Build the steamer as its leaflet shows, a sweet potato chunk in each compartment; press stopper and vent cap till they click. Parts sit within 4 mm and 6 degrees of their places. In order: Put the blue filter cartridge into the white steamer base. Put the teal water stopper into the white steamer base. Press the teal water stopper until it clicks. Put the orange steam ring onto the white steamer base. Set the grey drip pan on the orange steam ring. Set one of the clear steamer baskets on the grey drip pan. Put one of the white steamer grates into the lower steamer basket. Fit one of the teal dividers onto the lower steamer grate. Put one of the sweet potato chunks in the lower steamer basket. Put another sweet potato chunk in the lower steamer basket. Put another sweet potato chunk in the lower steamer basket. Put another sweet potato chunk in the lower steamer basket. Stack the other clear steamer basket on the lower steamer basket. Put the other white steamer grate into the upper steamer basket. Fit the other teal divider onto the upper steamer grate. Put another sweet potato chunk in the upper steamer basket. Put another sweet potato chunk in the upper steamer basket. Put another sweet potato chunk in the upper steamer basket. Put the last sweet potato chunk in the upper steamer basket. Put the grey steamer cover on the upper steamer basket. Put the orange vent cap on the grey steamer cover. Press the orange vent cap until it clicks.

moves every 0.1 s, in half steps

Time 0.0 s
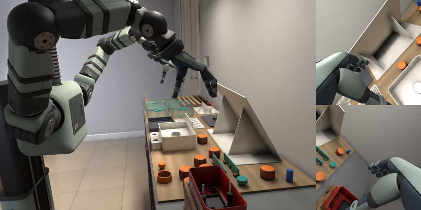C513 R520525407500600500600500502080t513490603i518589604m503590605r489590602e439482370 L514533527500600500400500497080t513510603i518411604m503411605r489410602e432490560

R497498500 L498498499
R498494499 L497492500
R498480499e502482501 L497480500e501482498
R496464499e502464501 L497464498e503464500
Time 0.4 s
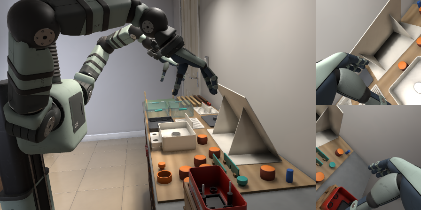C513 R520522407500600500600500502080t513490603i518589604m503590605r489590602e439481370 L514530527500600500400500497080t513510603i518411604m503411605r489410602e431488560

R496456499e503458500 L497456498e503458500
R497462498e506462499 L496462499e504462501
R498476499e506474499 L497476500e504474501
hold
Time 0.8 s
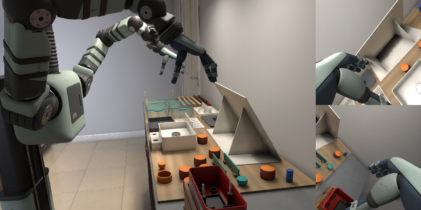C513 R520515407500600500600500502080t513490603i518589604m503590605r489590602e439472370 L513523527500600500400500497080t513510603i518411604m503411605r489410602e432480560

hold
hold
hold
hold
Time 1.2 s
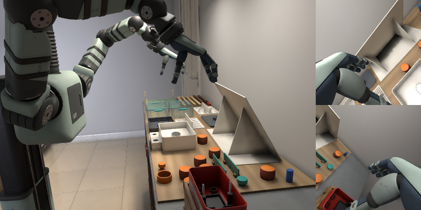C513 R520516407500600500600500502080t513490603i518589604m503590605r489590602e439472370 L514524527500600500400500497080t513510603i518411604m503411605r489410602e432480560

hold
Rr500496501
Ri501500500m501500500r500476499 L498498499
Ri502500500r501450481
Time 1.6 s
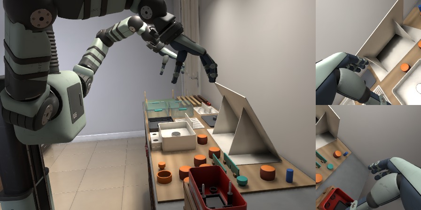C513 R520516407500600500600500502080t513490603i518589604m504590605r489573603e439472370 L514523527500600500400500497080t513510603i518411604m503411605r489410602e432480560

Rm502500500r502451459
Rr503473456
hold
Rr500499493
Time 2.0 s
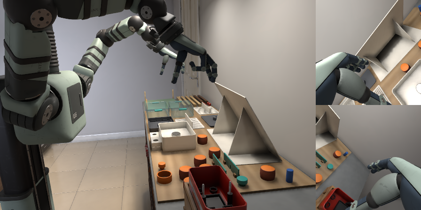C513 R520516407500600500600500502080t513489603i520589604m505590605r492534557e439472370 L514523527500600500400500497080t513510603i518411604m503411605r489410602e432480560

Rr500500498
hold
Lr500504501
Li501500500m501500500r500524499
Li502500500r501550481
Lm502500500r502549460
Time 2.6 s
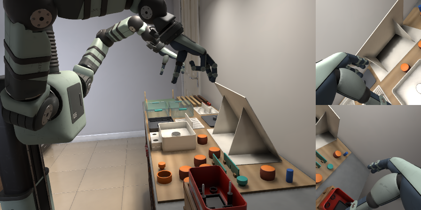C513 R520516407500600500600500502080t513489603i520589604m505590605r492534556e439472370 L514523527500600500400500497080t513510603i519411604m504411605r489439599e432480560

Lr503528457
Lr501507473
hold
Lr500500497
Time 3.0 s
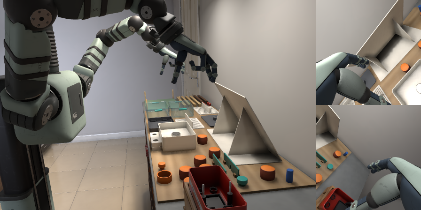C513 R520516407500600500600500502080t513489603i520589604m505590605r492534556e439472370 L514523527500600500400500497080t513511603i520411604m505411605r491467557e432480560

B500499502
B500497508
B500494519
B500491530
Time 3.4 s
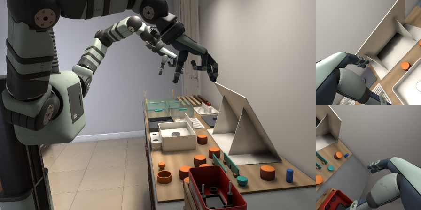C513 R522516409500600500600500505080t513489603i520589604m505590605r492534556e442472370 L512523529500600500400500494080t513511603i520411604m506411605r492467556e429480560

B500488541
B500485549
B500482558
B500480565
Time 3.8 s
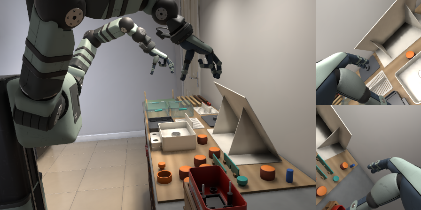C513 R528516423500600500598500519080t513489603i520589604m505590605r492534556e455472372 L500523540500600500402500480080t513511603i520411604m506411605r492467556e414480558

B500478571
B500477574
B501477575
B501477576
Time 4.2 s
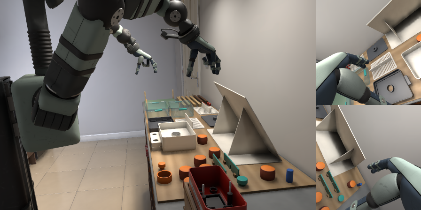C513 R533515445500600500591500541080t513489603i520589604m505590605r492534556e473472379 L479523552500600500409500458080t513511603i520411604m506411605r492467556e391480551

B501477575
B500478573
R497498498 B500479568
B500481562
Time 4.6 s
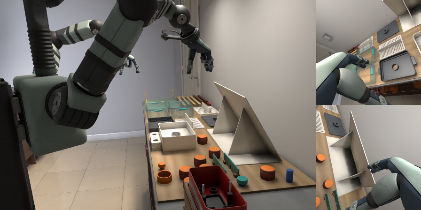C513 R533516468500600500580500560080t513489603i520589604m505590605r492534556e490472390 L457523560500600499421500439080t513511603i520411604m506411605r492467556e371480539

B500483555
B500486546
B500489536
B500492525
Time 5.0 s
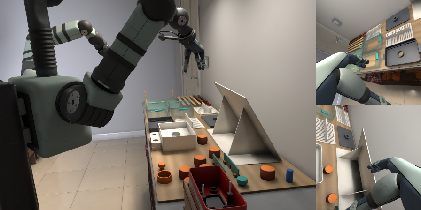C513 R531516482500600500570500571080t513489603i520589604m505590605r492534556e499472399 L442523562500600500431500428080t513511603i520411604m506411605r492467556e360480529

B500496514
hold
hold
hold
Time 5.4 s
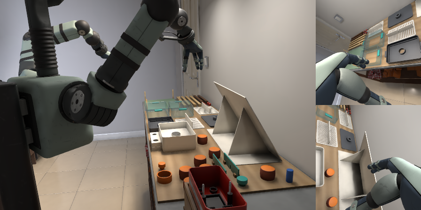C513 R530516484500600500568500573080t513489603i520589604m505590605r492534556e500472401 L439523563500600500433500426080t513511603i520411604m506411605r492467556e358480527

hold
hold
R509516474t500503501i500495501m500497500
R518536451498498499500t500506501i500491501m500494500
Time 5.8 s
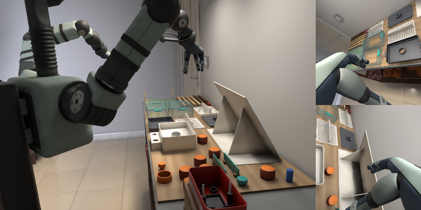C513 R531518481501600500568500573080t513491604i520586605m505588605r492534556e501473398 L439523563500600499433500426080t513511603i520411604m506411605r492467556e358480527

R528550434500496497500t500509501i500489501m500491500
R534558421498496496500t500510500i500490500m500490500
R537562418497496498500t500510500i500490500m500489500
R537564424497496498500t500510500i500489500m500489500
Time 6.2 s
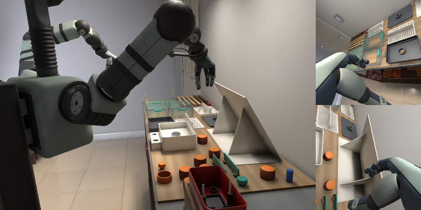C513 R539532464503600498566500575057t513503604i520572606m505575605r492534556e507483383 L439523563500600500433500426080t513511603i520411604m506411605r492467556e358480527

R541566429t500511500i500489500m500489500e527568441
R546564432498496496500t500511500i500496500m500489500e531582446
R550566433t500504500i500496500m500495500e524582453
R554566435497496498500t500503500i500497500m500495500e513574458
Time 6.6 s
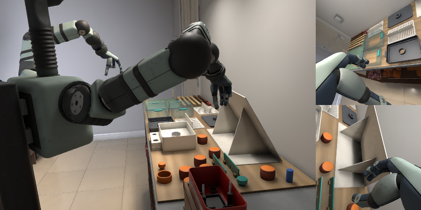C513 R551547450504600497563500577038t513513605i520564606m505564605r492534556e513500370 L439523563500600499433500426080t513511603i520411604m506411605r492467556e358480527

R556566439497496498500t500503500e512574467
R560566444498498496500i500498500e509568474
R563566449496498495500t501513497i500493498m500493498r500500498e507562483
R567566454496496495500t500502500i501500500m500500499r500500499
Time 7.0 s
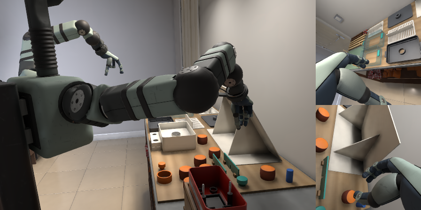C513 R565562438507600495561500579024t513521603i520558605m505558604r492534555e515516364 L439523563500600500433500426080t513511603i520411604m506411605r492467556e358480527

R569566458498496496500i500502500m500502500
R572564461498496496500r500500501
R573562466498496496500
R577562471498498496500t500499500
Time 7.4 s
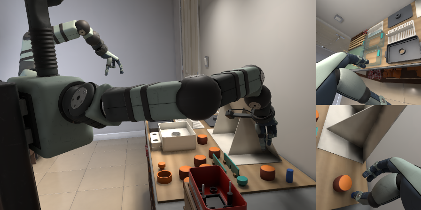C513 R583576430509599494559500581031t513518605i520562605m505562605r492534556e516520365 L439523562500600500433500426080t513511603i520411604m506411605r492467556e358480527

R579560475498498496500
R578558480498496496500
R565548485498496496500
R545534488
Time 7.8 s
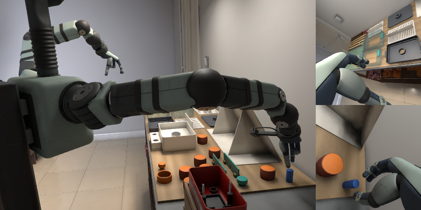C513 R599589426511599492556501583031t513517604i520562605m505562605r492534556e522518377 L440523563500600500433500426080t513511603i520411604m506411605r492467556e358480527

R521516495
R503502500
hold
hold
